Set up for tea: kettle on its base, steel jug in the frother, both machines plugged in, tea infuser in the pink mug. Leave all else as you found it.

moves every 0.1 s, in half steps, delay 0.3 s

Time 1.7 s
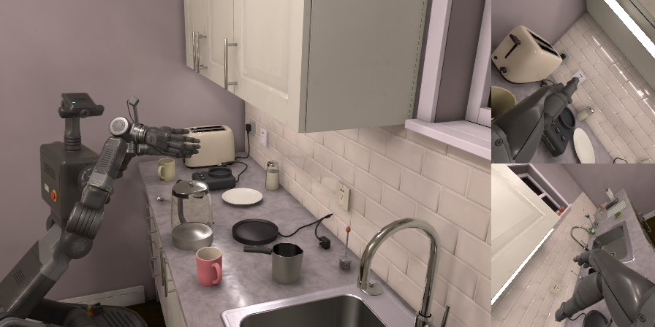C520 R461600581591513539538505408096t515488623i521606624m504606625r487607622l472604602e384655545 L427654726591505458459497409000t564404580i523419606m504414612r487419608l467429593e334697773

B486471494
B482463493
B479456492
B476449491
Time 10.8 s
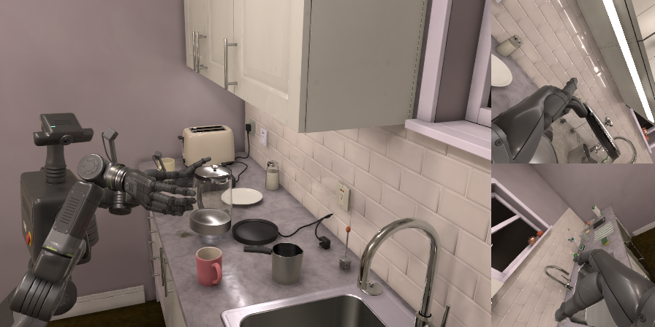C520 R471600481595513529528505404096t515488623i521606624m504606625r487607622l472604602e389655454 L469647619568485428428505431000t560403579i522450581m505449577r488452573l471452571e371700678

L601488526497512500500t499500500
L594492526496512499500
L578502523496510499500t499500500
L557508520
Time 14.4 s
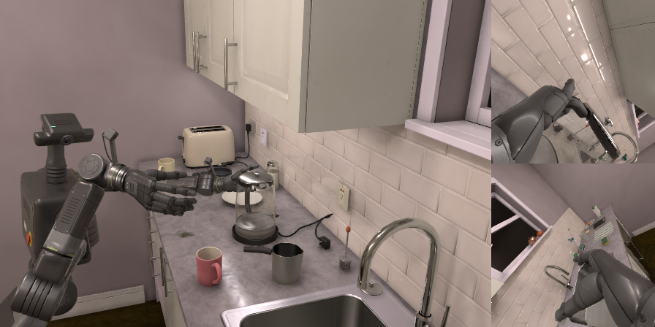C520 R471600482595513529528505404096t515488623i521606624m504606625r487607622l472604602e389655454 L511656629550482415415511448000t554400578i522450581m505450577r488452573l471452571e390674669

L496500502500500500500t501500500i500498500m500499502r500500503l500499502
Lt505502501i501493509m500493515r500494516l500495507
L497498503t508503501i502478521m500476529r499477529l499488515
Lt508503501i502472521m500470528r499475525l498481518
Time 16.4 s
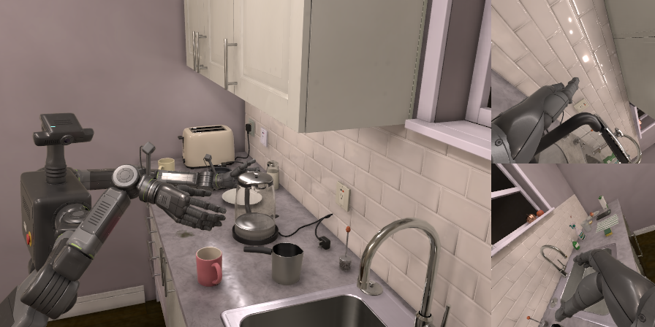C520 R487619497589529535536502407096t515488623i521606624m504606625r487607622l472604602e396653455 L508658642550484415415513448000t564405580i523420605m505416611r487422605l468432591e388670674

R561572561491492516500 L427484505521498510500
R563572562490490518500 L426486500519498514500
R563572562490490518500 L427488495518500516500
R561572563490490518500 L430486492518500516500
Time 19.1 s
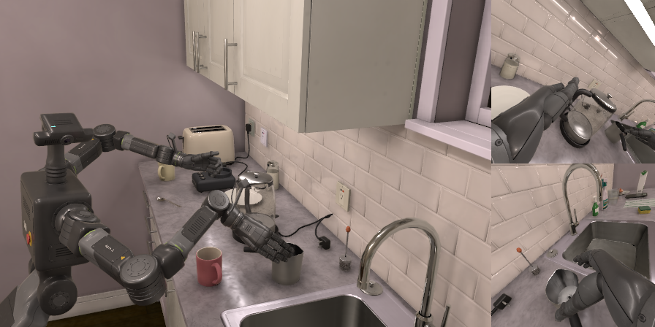C520 R529671539561568540555500417096t515488623i521606624m504606625r487607622l472604602e442662479 L470653643550529418414509450000t564405580i523420605m505416611r487422605l468432591e353636700

R517530514
R514522512
R511518509
R506510505
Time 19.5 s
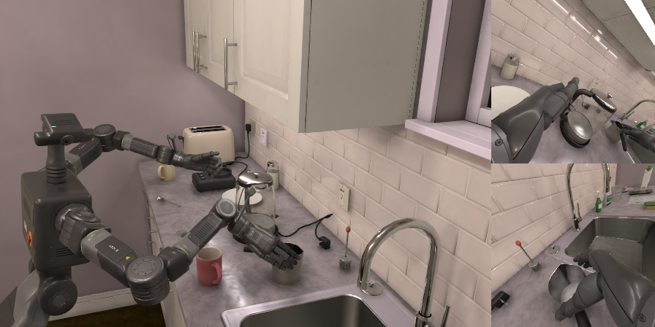C520 R534679542560568541556500417096t515488623i521606624m504606625r487607622l472604602e444664482 L470653643550529418414509450000t564405580i523420605m505416611r487422605l468432591e353636700

hold
hold
hold
Rt500505501i500495501m500495500r500495500l500497502
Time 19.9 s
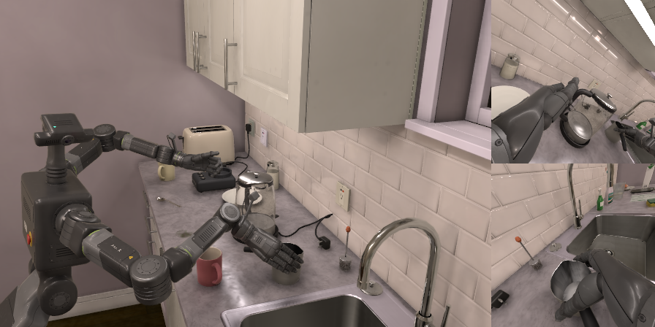C520 R536682543561568541556500417096t515488623i521606624m504606625r487607622l472604602e445665483 L470653643550529418414509450000t564405580i523420605m505416611r487422605l468432591e353636700

hold
Rt500504501i500495501m500495500r500495500l500497502
Rt500507500i500494500m500495500r500495500l500496502
Ri500496500m500495500r500495500
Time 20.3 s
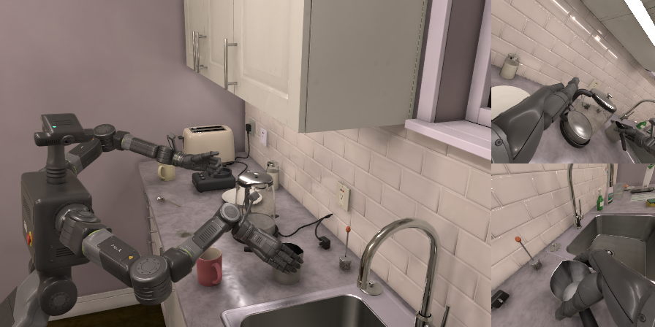C520 R536682543561568541556500417096t515490624i521603625m504604625r488604622l472603603e445665484 L470653643550529418414509450000t564405580i523420605m505416611r487422605l468432591e353636700

Rt500501500i500501500m500495500r500495500l500497501
Rt500497500m500495500r500495500
Rm500495500r500495500
Rt500512501i500494501m500499500r500497500l500496502
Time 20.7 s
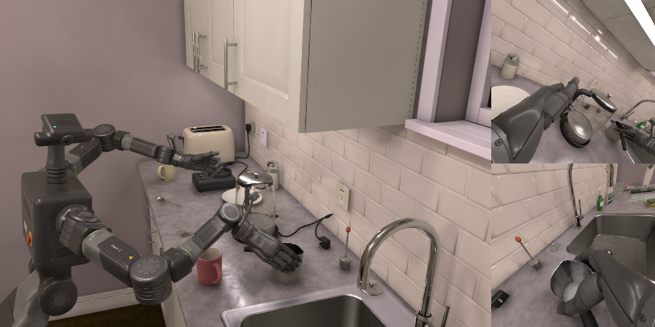C520 R536682543561568541556500417085t515497624i521597625m504597625r488597622l472598605e445665484 L470653643550529418414509450000t564405580i523420605m505416611r487422605l468432591e353636700

Rt501529501i500486502m500497500
Rt502541498i499480502m500493500r500495500
Rt502540497i499480501m500489500r500493500
Rt502539496i499479501m500487500
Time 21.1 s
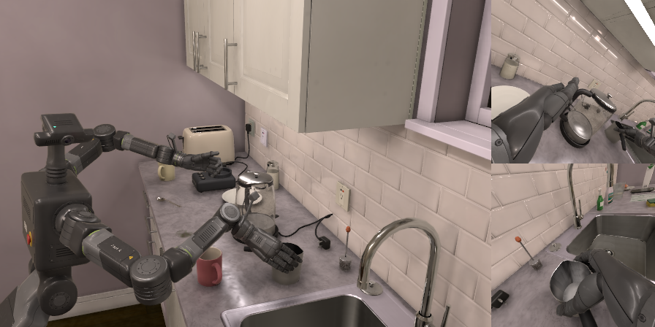C520 R536682543561568541556500417087t515495624i521599626m504595625r488593622l472596606e445665484 L470653643550529418414509450000t564405580i523420605m505416611r487422605l468432591e353636700

Rt501539496r501492500
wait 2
R496480502
R495460503
R487436512500496500500
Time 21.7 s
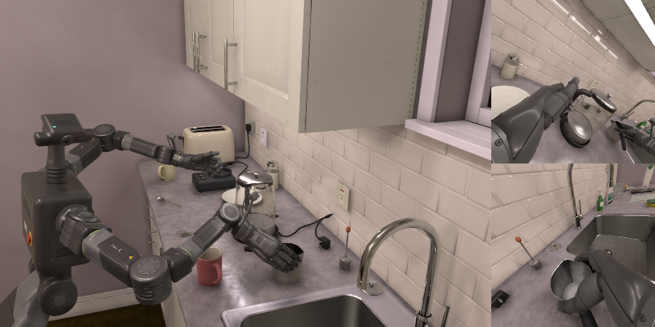C520 R536682543561568541556500417080t516501625i521596626m504595625r487593621l472593608e445665484 L470653643550529418414509450000t564405580i523420605m505416611r487422605l468432591e353636700

R472426523500492500500
R449430543500486500500
R433446559500480500500
R424460569500476500500
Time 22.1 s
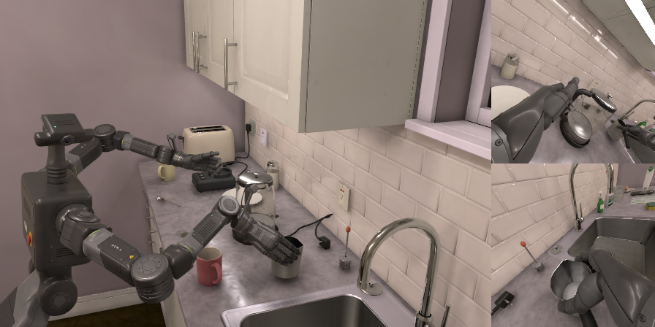C520 R535675544560568542557500418080t516501625i521596626m504595625r487593621l472593608e446664484 L470653643550529418414509450000t564405580i523420605m505416611r487422605l468432591e353636700

R422462570500476500500
R420462571500476500500
R422460572500476500500
R422462572500476500500
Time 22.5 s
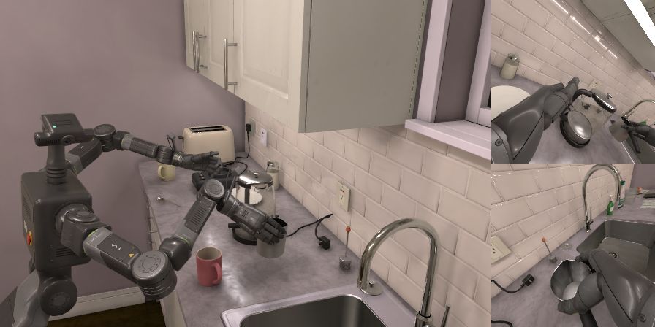C520 R522665556554568549568500426080t516501625i521596626m504595625r487593621l472593608e447662486 L470653644550529418414509450000t564405580i523420605m505416611r487422605l468432591e353636700

R422462572500476500500
R422462570500476500500
R422462570500474500500t500539496
R420462571500474500500
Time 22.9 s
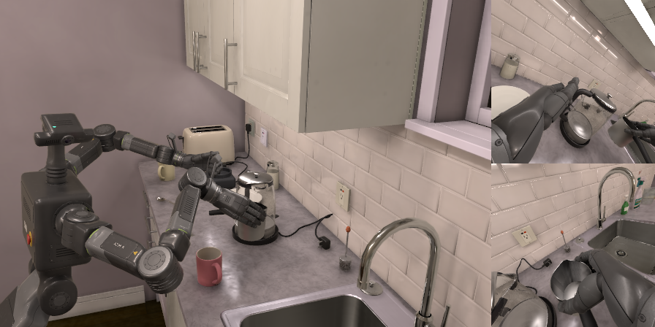C520 R507658571546568557578500438080t516501625i521596626m504595625r487593621l472593608e450662490 L470653643550529418414509450000t564405580i523420605m505416611r487422605l468432591e353636700

R423462571500476500500
R424464569500478500500
R430466566500478500500e523476556
R438470557500480500500e514466541
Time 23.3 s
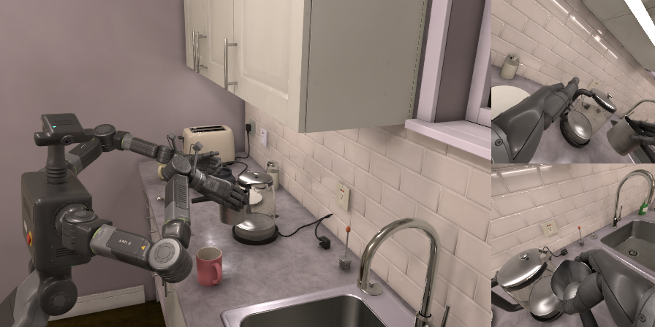C520 R491651585535568564588499452080t515501625i521596626m504595625r487593621l472593608e455660498 L470653643550529418414509450000t564405580i523420605m505416611r487422605l468432591e353636700

R448474545500484500500e509466529
R463482531502488501500e505476525
R475488520502492501500
R488492511
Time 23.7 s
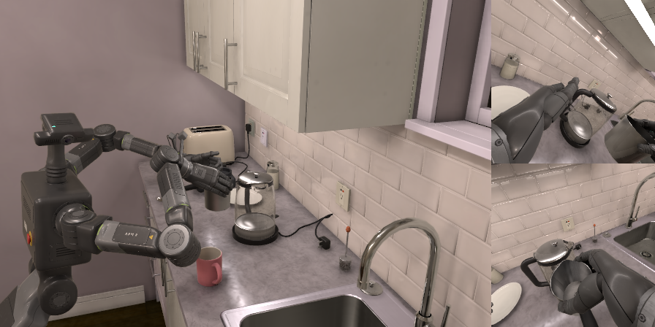C520 R478645597526568568594499465080t515501624i521596626m504595625r487593621l472593608e460655509 L470653644550529418414509450000t564405580i523420605m505416611r487422605l468432591e353635700

hold
R497496500
hold
hold
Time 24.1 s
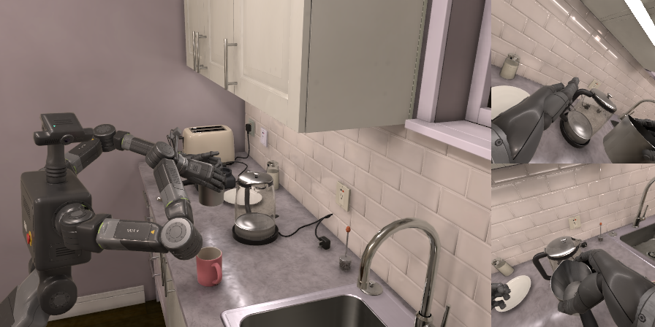C520 R474643601523568570595500469080t515501624i521596626m504595625r487593621l472593608e461652513 L470653644550529418414509450000t564405580i523420605m505416611r487422605l468432591e353636700

hold
hold
R497498500
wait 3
B502502502
B507509506
B516518512
R498498509497500500500 B524528519
B531537526
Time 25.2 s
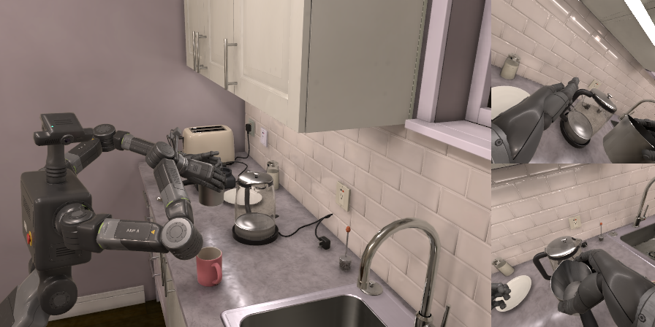C520 R474643602523568570595500469080t515501624i521596626m504595625r487593621l472593608e461652513 L470653644550529418414510450000t564405580i523420605m505416611r487422605l468432591e353636701

B536544531
B541549534
B543552535
B542551535
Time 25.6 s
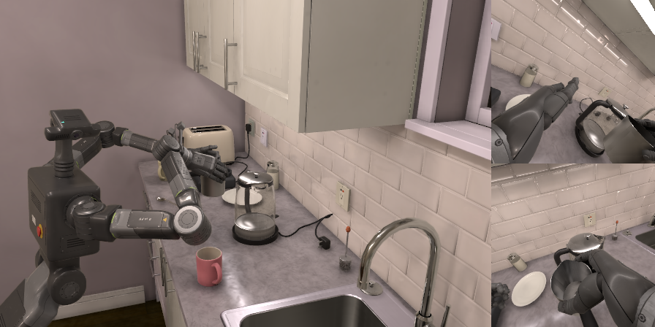C520 R474644626518568571597500475080t515501624i521596626m504595625r487593621l472593608e466652534 L467653668555529422417509445000t564405580i523420605m505416611r487422605l468432591e348636715

B541550535
B538547533
R495496496 B534542529
B528534523
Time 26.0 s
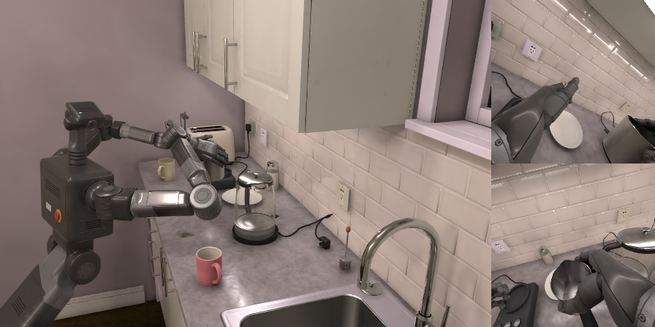C520 R471644667511569572599500485080t515501624i521596626m504595625r487593621l472593608e471652572 L460653708563529428423509437000t564405580i523420605m505416611r487422605l468432591e337636741

B521524517
B513515510
hold
hold
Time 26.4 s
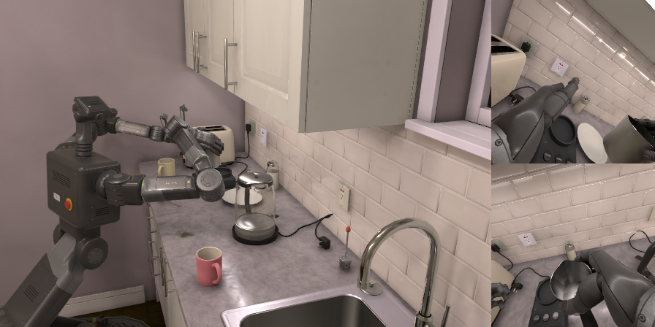C520 R465644696506569572600500492080t515501624i521596626m504595625r487593621l472593608e473652606 L451653736568528432428509432000t564405580i523420605m505416611r487422605l468432591e324636763

hold
hold
hold
hold
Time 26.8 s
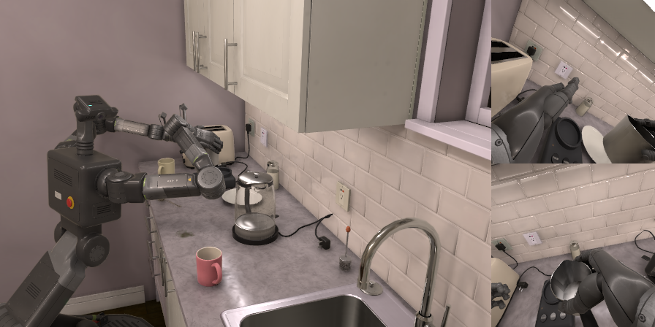C520 R464643702505568573600500494080t515501624i521596626m504595625r487593621l472593608e473652613 L449653742569529433429510430000t564405580i523420605m505416611r487422605l468432591e322635767

hold
hold
hold
hold
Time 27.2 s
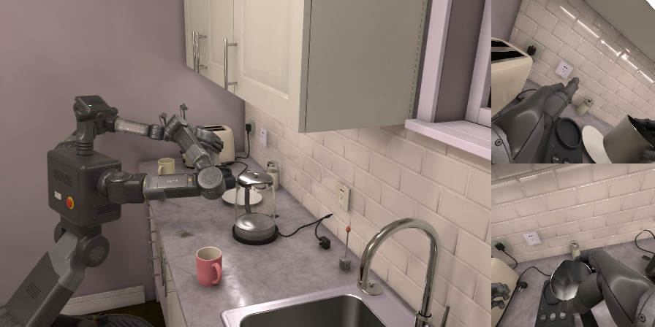C520 R464644702504569573600500494080t515501624i521596626m504595625r487593621l472593608e473652613 L450653742569529433429509430000t564405580i523420605m505416611r487422605l468432591e322636767

hold
R503502518500502500500
R509510539500506500500t500538496i500480501m501488499r500492501
R516520567500508500500
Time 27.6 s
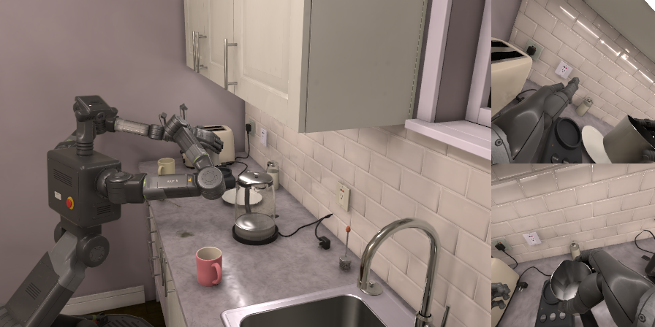C520 R464644702505568573600500494080t515501624i521596626m504595625r487593621l472593608e473652613 L449653742569529433429509430000t564405580i523420605m505416611r487422605l468432591e322636767

R523528586500512500500
R527532600500512500500e492500577
R527534600500514500500e490490570
R522532582501512498500
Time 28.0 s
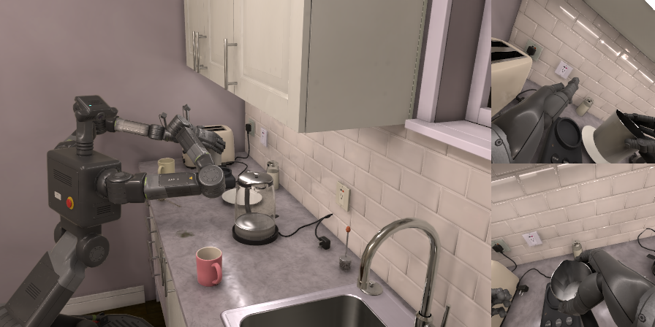C520 R467647711507569572600500490080t514500624i521595626m504595625r487593622l472593608e473653619 L449653742569529433429509430000t564405580i523420605m505416611r487422605l468432591e322636767

R516536561501510498500
R508534533
R502526513
R500514500
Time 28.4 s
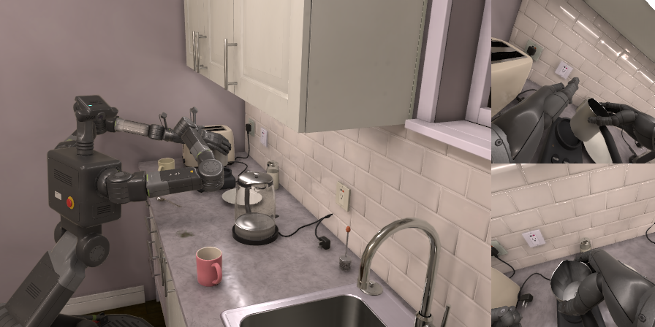C520 R472654729513569571598500482080t514500624i521595626m504595625r487593622l472593608e471652633 L449653742569529433429509430000t564405580i523420605m505416611r487422605l468432591e322635767

hold
hold
hold
R497508500500498500500t502539496r501493500
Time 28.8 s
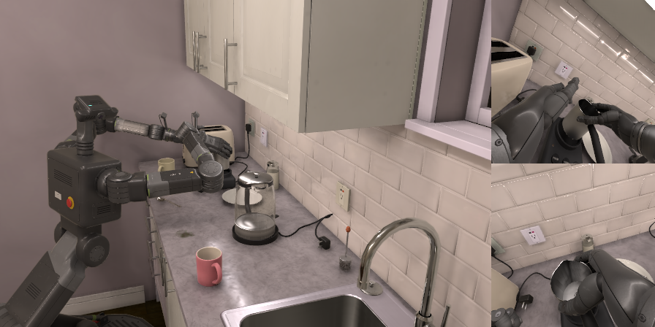C520 R473659733515568571598500480080t514500624i521595626m504595625r487593622l472593608e471655636 L449653742569529433429509430000t564405580i523420605m505416611r487422605l468432591e322636767

R499522502499496502500
R497532500
R498530499502498501500
R497524497
R497518497
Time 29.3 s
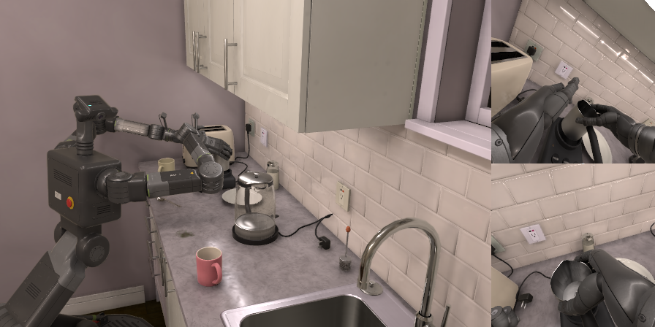C520 R473661733514568572598500481080t514500624i521595626m504595625r487593622l472593608e471656635 L449653742569529433429509430000t564405580i523420605m505416611r487422605l468432591e322636767

hold
hold
hold
R500500500t501520500i499490501m500494500r500496500
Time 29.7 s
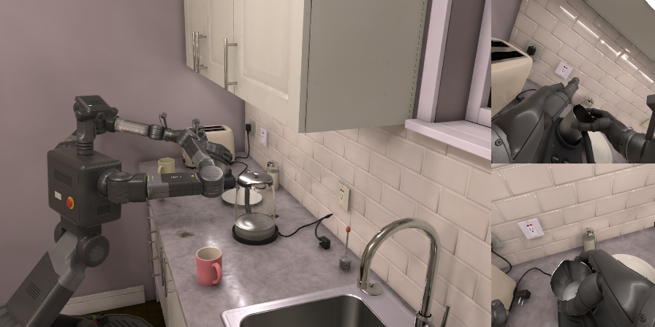C520 R473667733512568572598501483080t514500624i521595626m504595625r487593622l472593608e471659634 L449653742569529433429509430000t564405580i523420605m505416611r487422605l468432591e322636767

Rt499500500i500499500m500499500r500500501
Rt500499500i500501500m500501500r500501500l500501500
Rt500499500i500502500m500502500r500502500l500502499
Rt500500501i500502500m500503500r500503500l500503499
Rt500499500i500502500m500503500r500503500l500503499
Rt500492499i500504500m500508500r500508500l500510495
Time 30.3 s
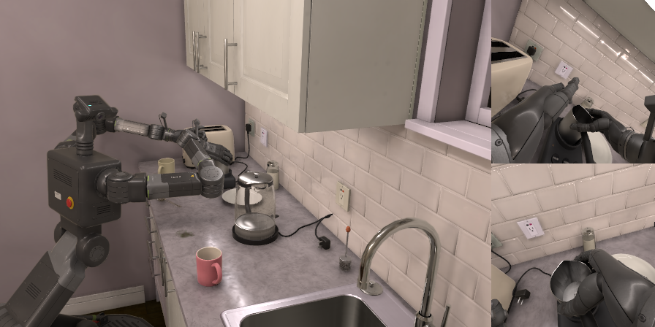C520 R473668733513568572598500482084t515497624i522596625m504596625r488594622l472594608e471659634 L449653742569529433429509430000t564405580i523420605m505416611r487422605l468432591e322636767

Rt500489498i499505500m500508500r500508500l500510495
Rt500492499i499506499r500508500
Rt500498500i499505498
hold
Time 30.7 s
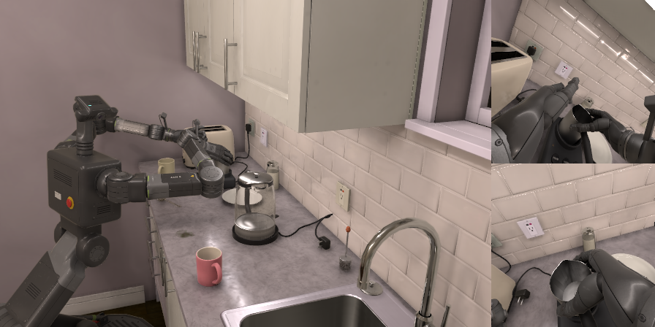C520 R473668733512568572598501482096t515492624i522602625m504603625r487600622l472599605e471659634 L449653742569529433429509430000t564405580i523420605m505416611r487422605l468432591e322636767

Ri500501500r500501500
Ri500499501
hold
R498496499
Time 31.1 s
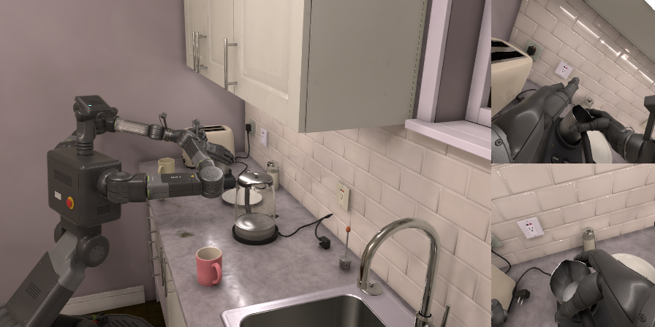C520 R473668733512568572598501482096t515487623i521608623m504606625r487606622l472605602e471660634 L449653742569529433429509430000t564405580i523420605m505416611r487422605l468432591e322636767

Rl500499500
hold
R496496499
R497494497l500499501
R497488495
R496476483
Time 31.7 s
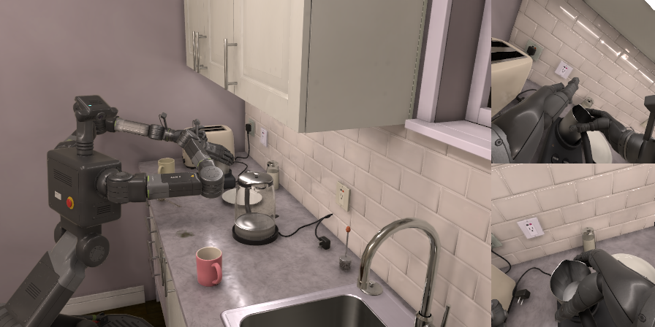C520 R473668733512568572598501482096t515487623i521606624m504606625r487607622l472604602e471659634 L449653742569529433429509430000t564405580i523420605m505416611r487422605l468432591e322636767

R494458471l500501500
R493446462
R491442461
R492450467
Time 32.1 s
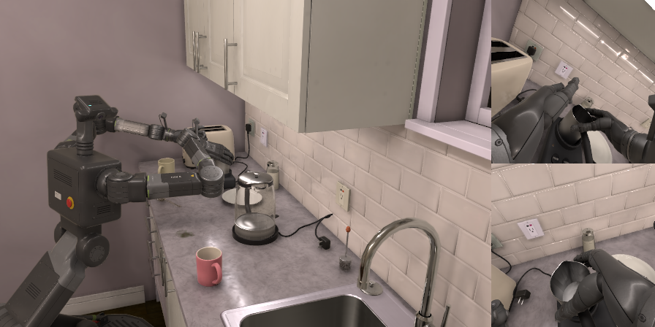C520 R473666732512568572598501482096t515487623i521606624m504606625r487607622l472603603e471659634 L449653742569529433429509430000t564405580i523420605m505416611r487422605l468432591e322636767

R492462475
R495478485
hold
hold
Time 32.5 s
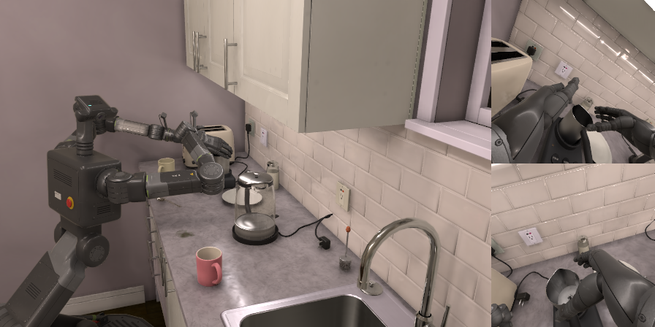C520 R472657725512568572598501482096t515487623i521606624m504606625r487607622l472603603e472654630 L449653742569529433429509430000t564405580i523420605m505416611r487422605l468432591e322636767

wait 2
Ri501500500
Rr500489501l500498501
Ri502500500m501500500r501455492l502475506
Ri502500500m502500500r502436464l506445493
Rr502451446l507441464
